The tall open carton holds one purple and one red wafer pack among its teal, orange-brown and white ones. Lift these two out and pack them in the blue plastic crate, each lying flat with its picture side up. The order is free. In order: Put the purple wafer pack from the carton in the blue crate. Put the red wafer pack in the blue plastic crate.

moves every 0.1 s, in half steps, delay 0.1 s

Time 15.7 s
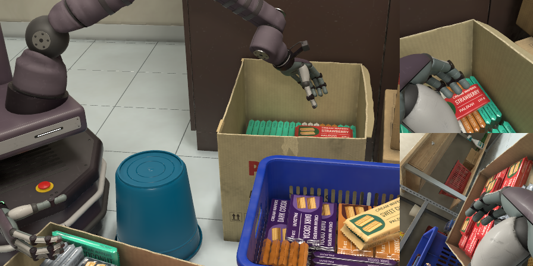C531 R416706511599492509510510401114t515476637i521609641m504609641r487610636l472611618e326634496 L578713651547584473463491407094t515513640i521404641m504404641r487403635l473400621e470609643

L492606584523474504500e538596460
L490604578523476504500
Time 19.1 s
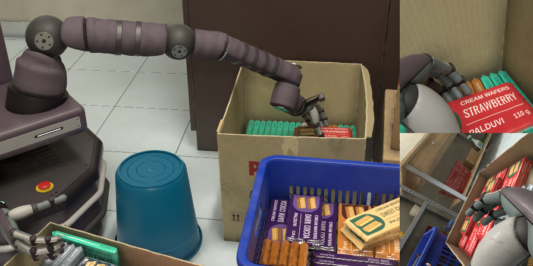C531 R416706511599492509510510401114t515476637i521609641m504609641r487610636l472611618e326634496 L589754672549587497482507402071t516503640i521417640m504416640r487417636l473417621e479661644

L475394483490504501500t499487500i500506500m500507499r500503500
L467390466480508502500t499487500m501509499
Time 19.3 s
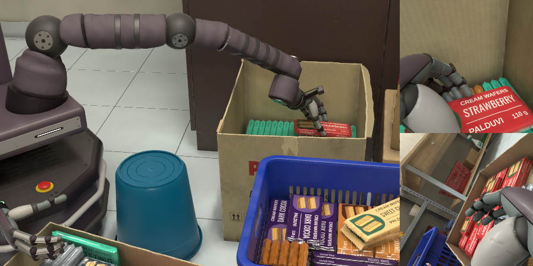C531 R416706511599492509510510401114t515476637i521609641m504609641r487610636l472611618e326634496 L588747672549587496481506402068t516501640i521421640m504416640r487417636l473417621e480652643

L460390450472510504500e475348518
L455390438467514504500
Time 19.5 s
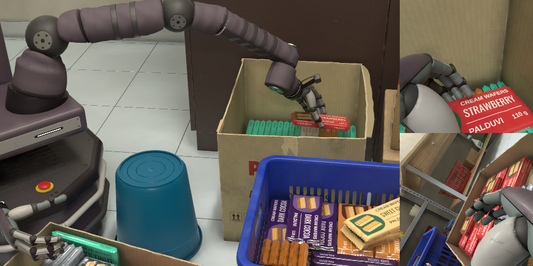C531 R416706511599492509510510401114t515476637i521609641m504609641r487610636l472611618e326635496 L585738669549587490479500402067t516501640i521421640m504417641r487417636l473417621e479640643

L454392428466518505500r501503499
L458398419468522502500
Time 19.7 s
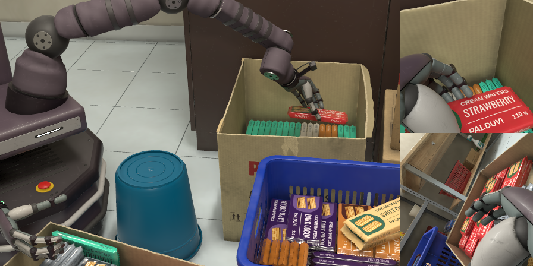C531 R416706511599492509510510401114t515476637i521609641m504609641r487610636l472611618e326635496 L581729663547586480476491403066t516501640i521421640m504417641r487418636l473417621e477627645

L463404410473526502500
L469412400478532498500
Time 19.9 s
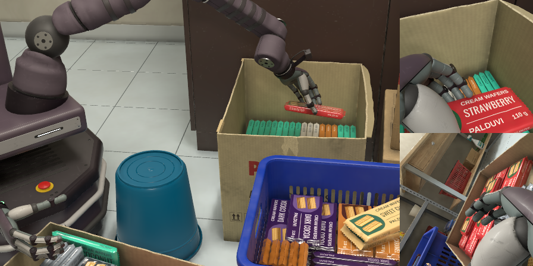C531 R416706511599492509510510401114t515476637i521609641m504609641r487610636l472611618e326635496 L577721656545584470470482406066t516501640i521422640m504417641r488418636l473417621e473617649

L475418394483536497500
L480426385490538494500
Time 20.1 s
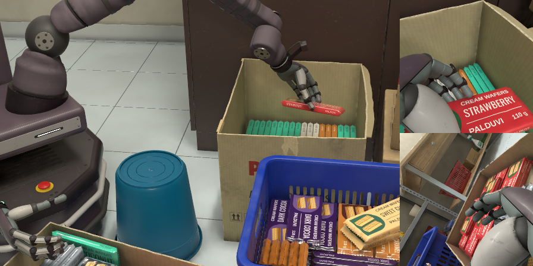C531 R416706511599492509510510401114t515476637i521609641m504609641r487610636l472611618e326635496 L575714647542582461462477410066t516501640i521422640m504417641r488418636l473417621e469610652

L487434382495540492500
L490440377498542492500
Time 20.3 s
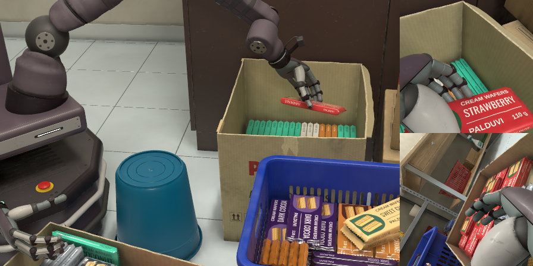C531 R416706511599492509510510401114t515476637i521609641m504609641r487610636l472611618e326635496 L573708638539580454452475416066t516501640i521422640m504417641r488418636l473417621e466605654

L493444377499544490500
L493442377499544490500
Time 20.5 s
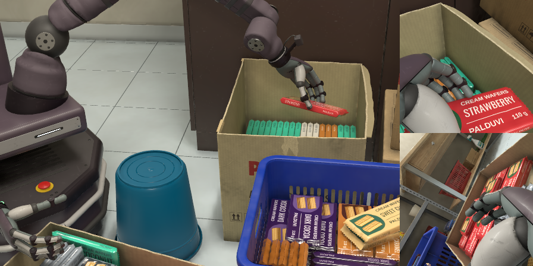C531 R416706511599492509510510401114t515476637i521609641m504609641r487610636l472611618e326635496 L572704627535579450442476422066t516501640i521422640m504417641r488418636l473417621e464603653

L492444374500544488500
L494444375500544488500
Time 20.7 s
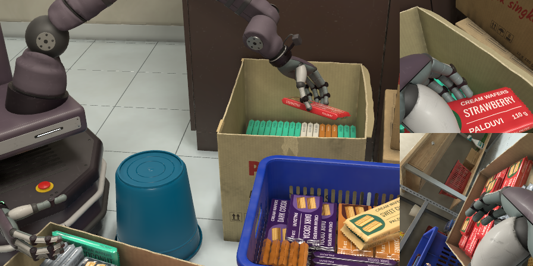C531 R416706511599492509510510401114t515476637i521609641m504609641r487610636l472611618e326634496 L572699617531578446432478430066t516501640i521422640m504417641r488418636l473417621e464602654

L494444375500544488500e504506500
L494444375500544488500
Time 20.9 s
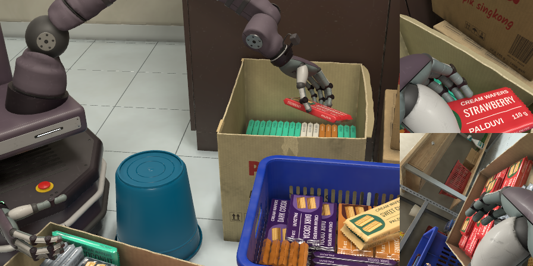C531 R416706511599492509510510401114t515476637i521609641m504609641r487610636l472611618e326634496 L571695606526577442423481439066t516501640i521422640m504417641r488418636l473417621e463601654

L494444375500544488500
L490448373502544489500
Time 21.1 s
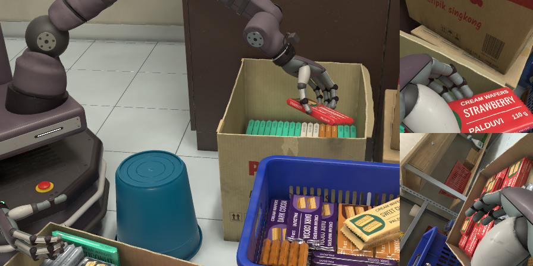C531 R416706511599492509510510401114t515476637i521609641m504609641r487610636l472611618e326634496 L570690595521577440415484449066t516501640i521422640m504417641r488418636l473417621e464602654

L489454372502544489500t498487500i500503500r500503500
L483464369504544489500
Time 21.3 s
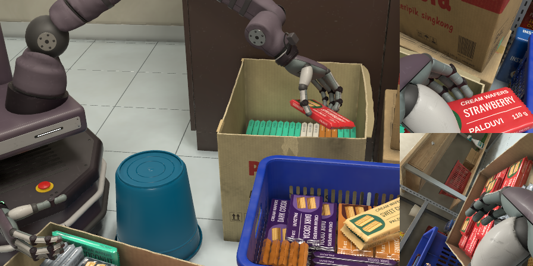C531 R416706511599492509510510401114t515476637i521609641m504609641r487610636l472611618e326634496 L570686585516577438409486460066t516501640i521422640m504417641r488418636l473417621e465604654

L479478368507544488500
L470492368511544486500
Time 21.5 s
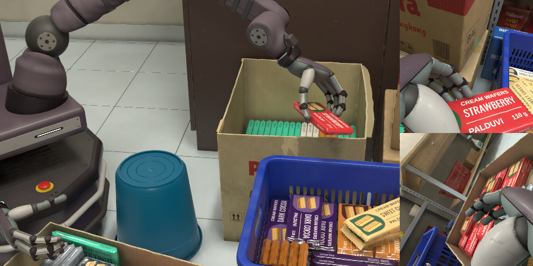C531 R416706511599492509510510401114t515476637i521609641m504609641r487610636l472611618e326634496 L568684574510577437404490472066t515501640i521422641m504417641r488418636l473417621e467607653

L463506368514544485500
L459516370514544485500e523534442
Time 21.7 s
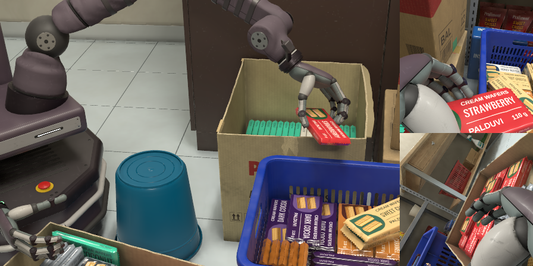C531 R416706511599492509510510401114t515476637i521609641m504609641r487610636l472611618e326634496 L566683563505579439401494484066t515501640i521422641m504417641r488418636l473417621e470611650

L457522369515542486500e523540435
L456526371516542484500e522544432
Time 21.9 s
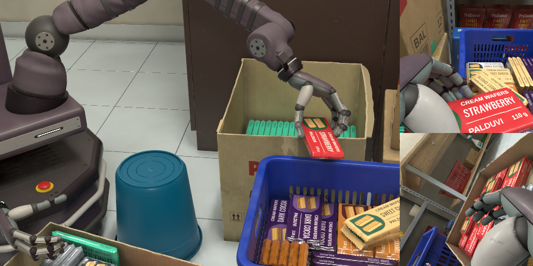C531 R416706511599492509510510401114t515476637i521609641m504609641r487610636l472611618e326634496 L562685552501582442400499497066t515501640i521422641m504417641r488418636l473417621e472614646

L456524368516542484500e521550426
L464520392514534488500
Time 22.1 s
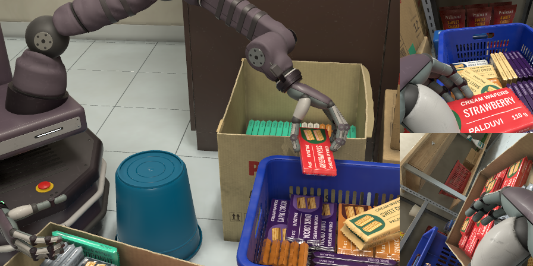C531 R416706511599492509510510401114t515476637i521609641m504609641r487610636l472611618e326634496 L558688541497584446400503509066t515501640i521422641m504417641r488418636l473417621e473617640

L476510432
L489504472505508496500
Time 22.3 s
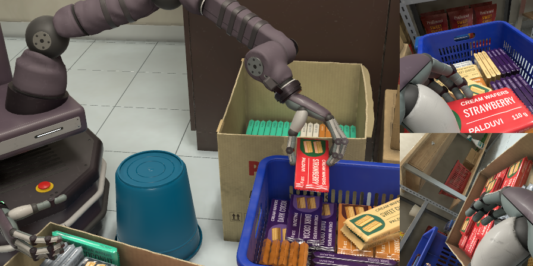C531 R416706511599492509510510401114t515476637i521609641m504609641r487610636l472611618e326634496 L555690532495587450402506520066t515501640i521422641m504417641r488418636l473417621e475621634

hold
L499498502
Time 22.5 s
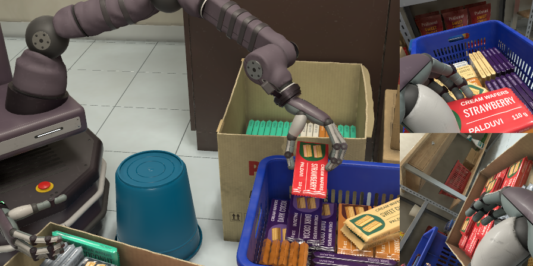C531 R416706511599492509510510401114t515476637i521609641m504609641r487610636l472611618e326634496 L555691530495587452403506521066t515501640i521422641m504417641r488418636l473417621e475622632

hold
L497500501
L491530499
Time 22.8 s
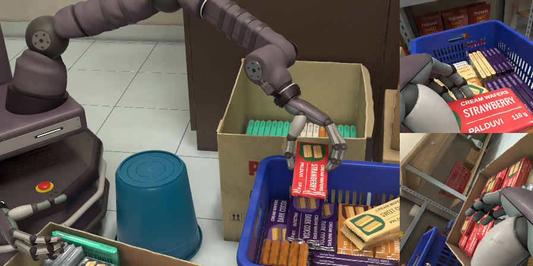C531 R416706511599492509510510401114t515476637i521609641m504609641r487610636l472611618e326634496 L555691530495587452403506522066t515501640i521422641m504417641r488418636l473417621e475622632

L485566498
L485596498
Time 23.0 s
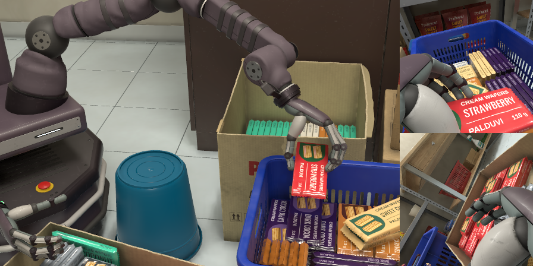C531 R416706511599492509510510401114t515476637i521609641m504609641r487610636l472611618e326634496 L554692530495587452403507521066t515501640i521422641m504417641r488418636l473417621e475622632

L488606500
L493602500
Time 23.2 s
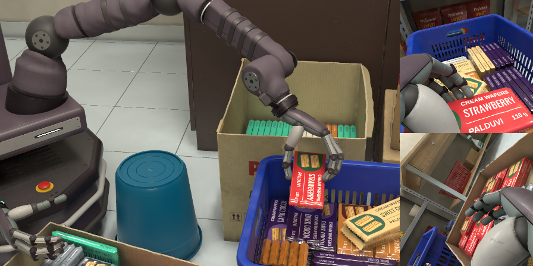C531 R416706511599492509510510401114t515476637i521609641m504609641r487610636l472611618e326634496 L553699530495587452403506522066t515501640i521422641m504417641r488418636l473417621e476625631

L497594501
L498578499
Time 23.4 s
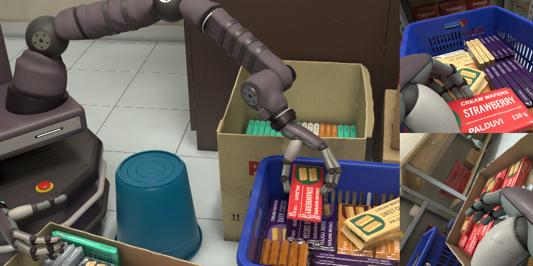C531 R416706511599492509510510401114t515476637i521609641m504609641r487610636l472611618e326634496 L552708530495587452403506521066t515501640i521422641m504417641r488418636l473417621e477629630

L498560499
L500534500
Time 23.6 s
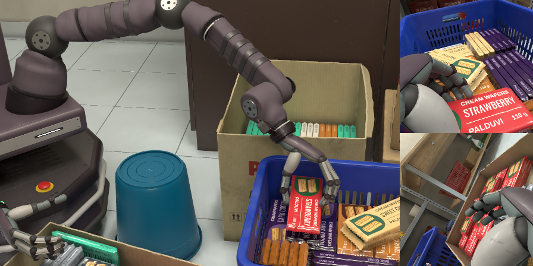C531 R416706511599492509510510401114t515476637i521609641m504609641r487610636l472611618e326634496 L552716530495587452403506522066t515501640i521422641m504417641r488418636l473417621e478634629

L499514502t500487500m500508498r500503500l499500500
hold
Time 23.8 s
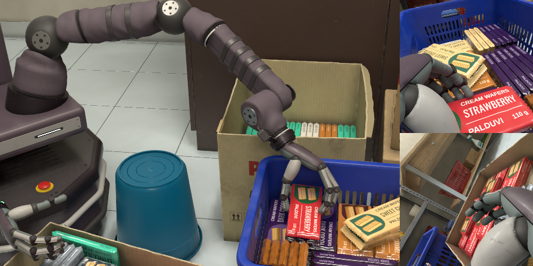C531 R416706511599492509510510401114t515476637i521609641m504609641r487610636l472611618e326634496 L552720530495587451403506521066t515501640i521422641m504417641r488418636l473417621e479636628

hold
hold
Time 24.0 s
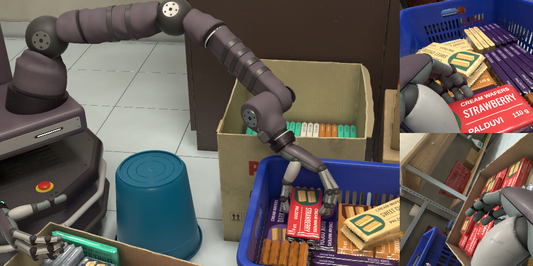C531 R416706511599492509510510401114t515476637i521609641m504609641r487610636l472611618e326634496 L552721530495587451403507521066t516500640i521422641m504418641r487418636l472417621e479637629

hold
Lt500494500i500501500m500504499r500502500
L498496499t499500500i500501500m500501500r500500501
L498494499t500502500i500498500m500498500r500498500l500498500
L498486499t500504500i500495500m500496500r500496500l500495500
L500460500t500510500i500485500m500490500r500491499l500491500
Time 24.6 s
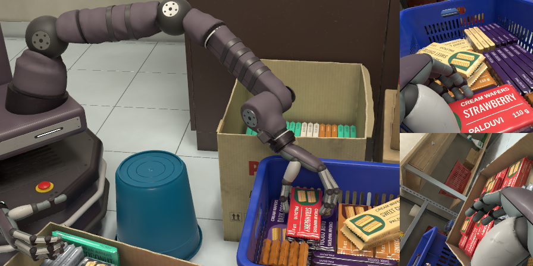C531 R416706511599492509510510401114t515476637i521609641m504609641r487610636l472611618e326634496 L552721530495587451403507521068t516502640i521422641m504416641r487417637l472417621e479636628

L497428501t500519498i500474499m500478499r500479499l500479500e494460510
L495406504497498501500t500514499i500479500m500483500l501483500e489440514
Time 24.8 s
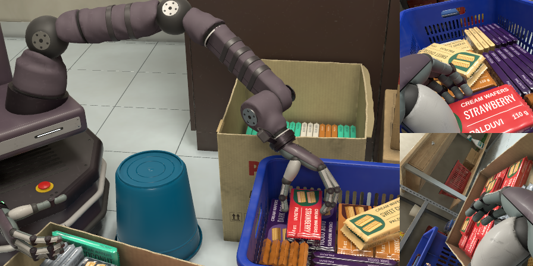C531 R416706511599492509510510401114t515476637i521609641m504609641r487610636l472611618e326634496 L552719530495587452403506521077t516506640i521416641m504412641r487413636l472412621e478635629

L489396507496496502500t500508499i500489500l501492500e482426517
L476394513492492505500l500497499
